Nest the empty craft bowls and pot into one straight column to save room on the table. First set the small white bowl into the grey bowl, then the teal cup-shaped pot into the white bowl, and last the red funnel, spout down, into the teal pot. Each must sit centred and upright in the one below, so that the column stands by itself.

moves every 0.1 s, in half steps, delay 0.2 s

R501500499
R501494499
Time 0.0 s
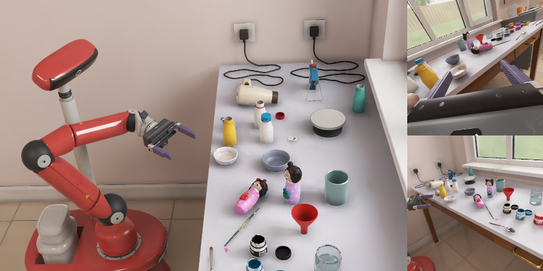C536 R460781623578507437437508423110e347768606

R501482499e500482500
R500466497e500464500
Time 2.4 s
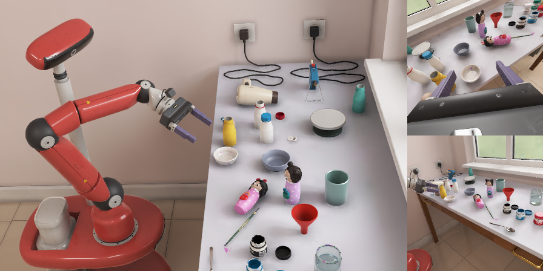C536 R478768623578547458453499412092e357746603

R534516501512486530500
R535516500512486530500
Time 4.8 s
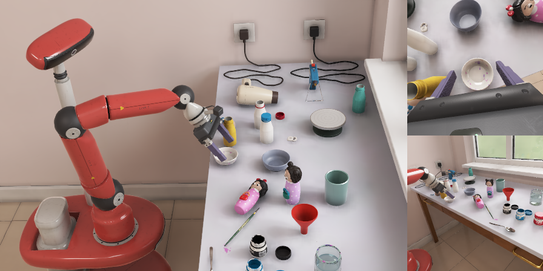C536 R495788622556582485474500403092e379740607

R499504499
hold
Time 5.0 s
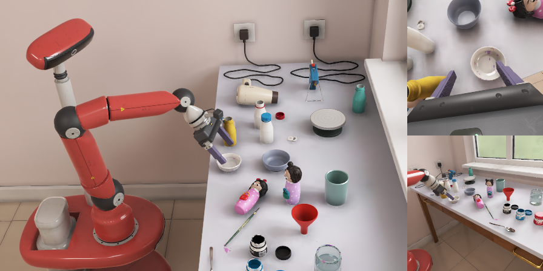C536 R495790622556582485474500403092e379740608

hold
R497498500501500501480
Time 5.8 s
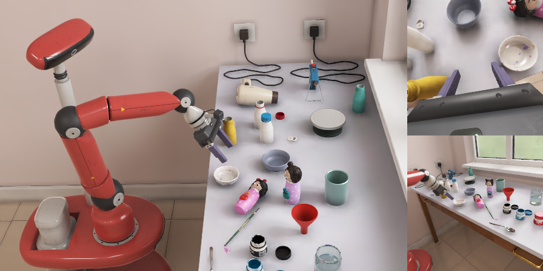C536 R495790622555582485474500403072e379740608

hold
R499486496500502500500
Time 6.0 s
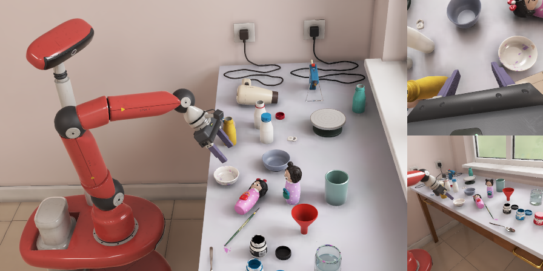C536 R495790622555582485474500403072e379740608

R499470490500506500520
R498454472500512500500
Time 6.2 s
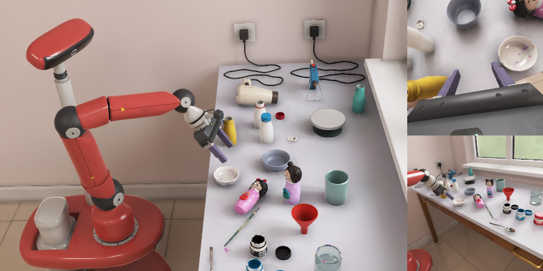C536 R495790622555582485474500404072e379740608

R498448450500520500528
R497462423500524500500
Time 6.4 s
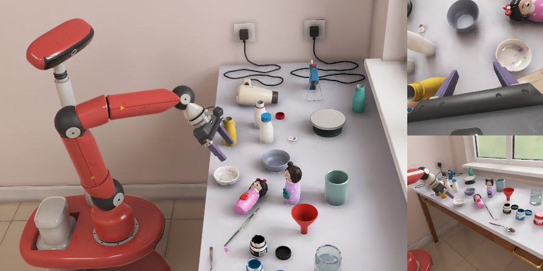C536 R495786621555582483471500404087e379740608

R498486409500526500500
R498514415500520500500
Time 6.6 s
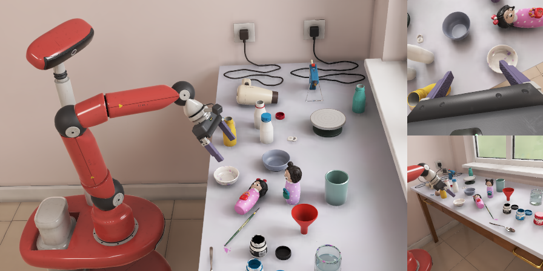C536 R495780615553582479463500407108e379740609

R499534431499510499500
R499544455
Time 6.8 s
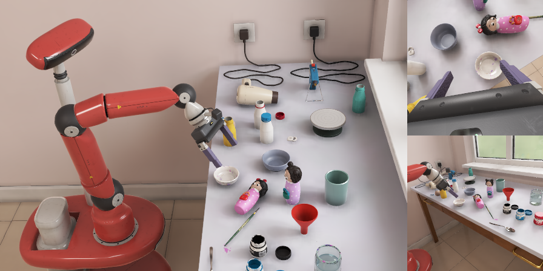C536 R495780605551582474455500411108e379740609

R498540477
R499526490
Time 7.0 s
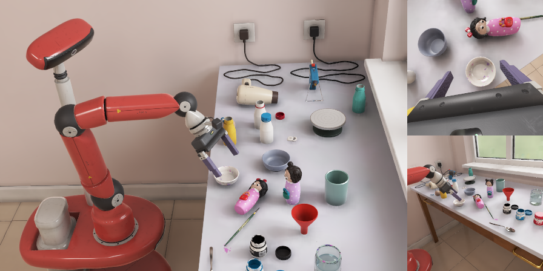C536 R495785598551582473453500412108e379740609

R499514496
hold
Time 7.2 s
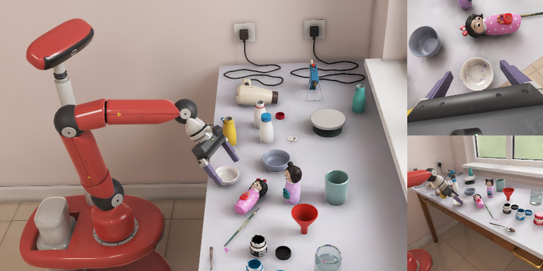C536 R495789596551582473453500412108e378740609

hold
hold
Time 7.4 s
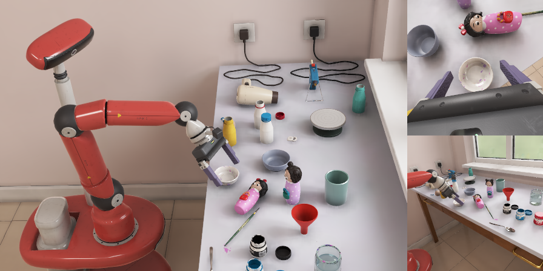C536 R495790596551582473453500412108e378740609

R499500501500500500464
hold
hold
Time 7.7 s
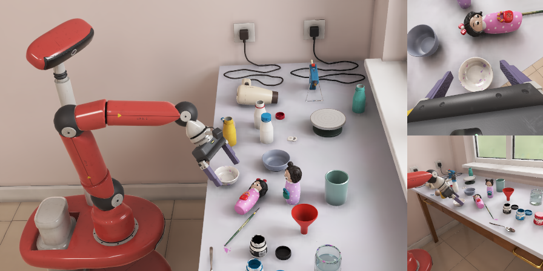C536 R495790596551582473453500412108e378740609

R499498499
hold
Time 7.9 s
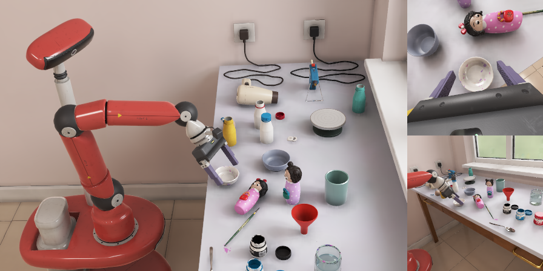C536 R495790596551582472453500412088e378740609

hold
R500498500500500500493
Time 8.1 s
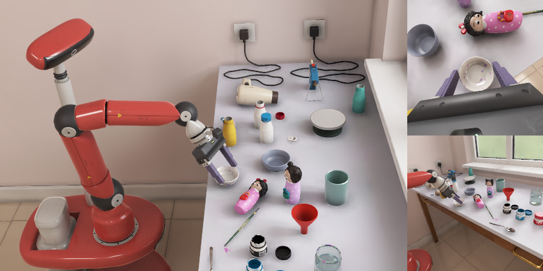C536 R495790596551582472453499412077e378740609

R500498500500500500504
hold
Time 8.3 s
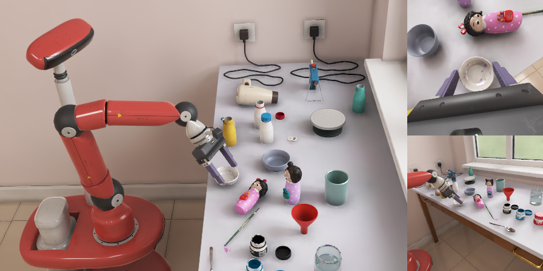C536 R495790596551582472453500412077e378740609

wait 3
R503482500
R513464505e513498502
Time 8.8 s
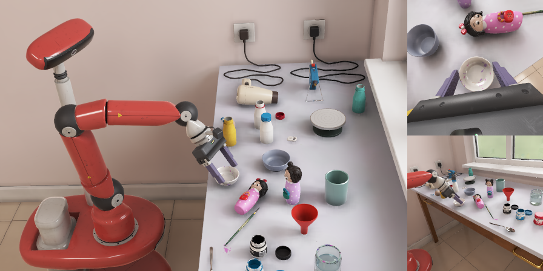C536 R495790596551582472453499412077e379740609

R535448511
R559438519
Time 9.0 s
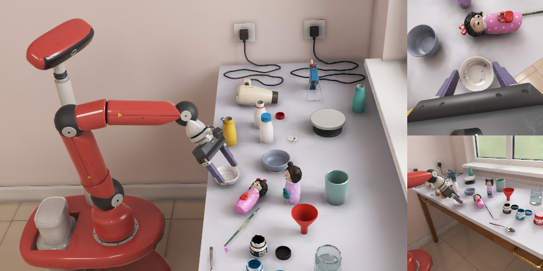C536 R496789596551582472453500412077e379740610

R577438527500498500500
R586446532
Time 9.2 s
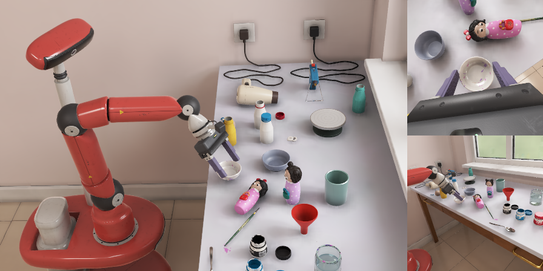C536 R499784597551582473453500412077e382739611

R595462532499498499500
R599478534499498499500
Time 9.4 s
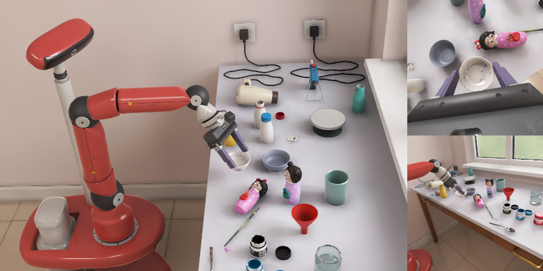C536 R507777600550582473453500412077e391738621

R592500529
R576516523
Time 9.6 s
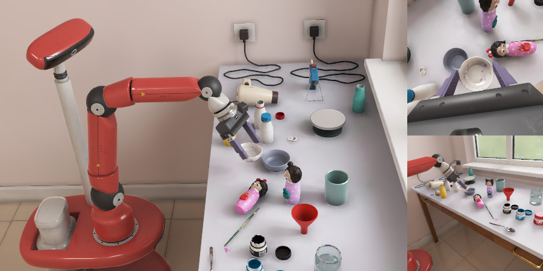C536 R517773604550582473454499411077e403739635

R549522515501498499500
R528518510
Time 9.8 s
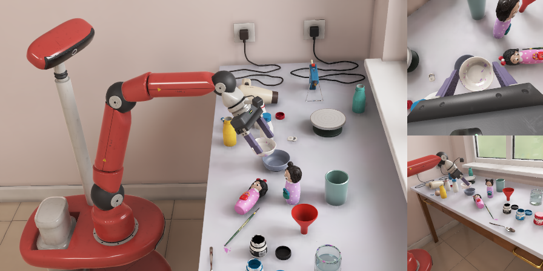C536 R528772608550582473454499411077e415743643

R511508503
R501502501
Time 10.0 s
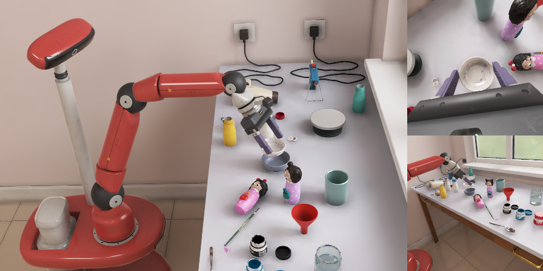C536 R534775610550582474455499411077e421745645

hold
hold
